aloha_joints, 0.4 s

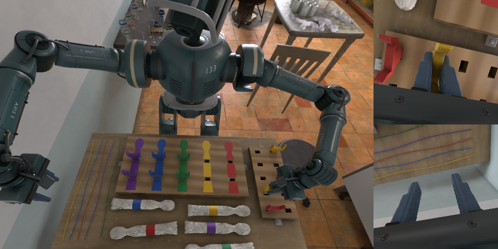R joints -42 137 30 72 -51 82 -82, 515 -405 221, -1 0 -100, 100 1 -1, 46. L joints 80 69 -85 98 -77 77 -63, 450 311 57, 0 -34 -94, -100 -1 0, 11. Torso joints 400. Base. Camera 650 -20 771, -56 0 -83, -3 100 2
[1.396, 1.199, -1.488, 1.712, -1.339, 1.337, -1.097, 0.10, -0.730, 2.392, 0.524, 1.262, -0.895, 1.437, -1.432, 0.42, 0.400, 0.000, 0.000, 0.000]

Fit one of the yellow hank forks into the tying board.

[1.460, 1.107, -1.514, 1.905, -1.384, 1.306, -0.803, 0.00, -0.730, 2.393, 0.525, 1.260, -0.895, 1.439, -1.433, 0.42, 0.399, 0.000, 0.000, 0.000]
